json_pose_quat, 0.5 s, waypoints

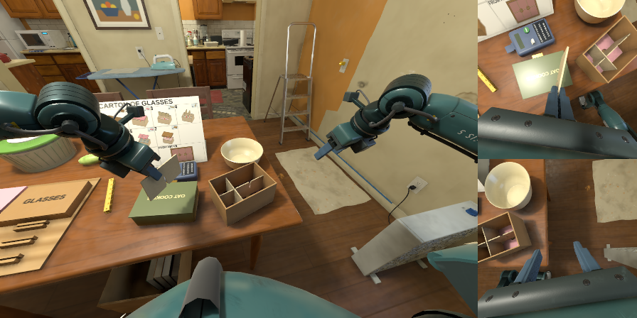R 439 -337 979, 41 9 -91, 22 -97 1, 62. L 428 150 977, 29 -18 -94, -55 -83 -1, 2. Base. Head -9 40. Camera 113 -14 1267, 76 -12 -64, -16 -99 0
{"right": {"position": [0.439, -0.337, 0.979], "rotation": [0.021, -0.971, -0.110, -0.214], "gripper": 0.062}, "left": {"position": [0.428, 0.150, 0.977], "rotation": [0.044, 0.943, -0.285, 0.164], "gripper": 0.002}, "base": [0.000, 0.000, 0.000], "head": [-0.164, 0.697]}

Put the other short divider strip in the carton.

{"right": {"rotation": [0.022, -0.970, -0.110, -0.214]}, "left": {"position": [0.452, -0.045, 0.977], "rotation": [0.009, 0.981, -0.083, 0.176], "gripper": 0.000}}
